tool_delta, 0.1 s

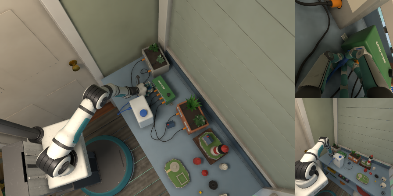R -36 1445 571, 63 67 38, 54 -3 -84, 11, tips 0 -14 146, 19 -6 144, 7 12 146, -7 11 145, -17 -6 144. Base. Camera 1474, -4 95 32, 100 4 0

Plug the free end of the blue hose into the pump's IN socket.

R502500503500500500504t500524483i471510479m482472474r517474475l530510478 B500500500
